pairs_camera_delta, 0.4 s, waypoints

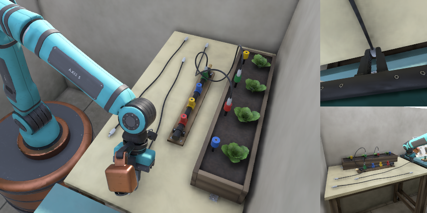R -84 233 763, -10 93 35, 94 21 -28, 12. Camera 762, 0 -68 -74

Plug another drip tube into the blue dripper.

position x=+67 y=-58 z=-25 rotation rx=+17.2 ry=+19.4 rz=-7.6 grip=-12
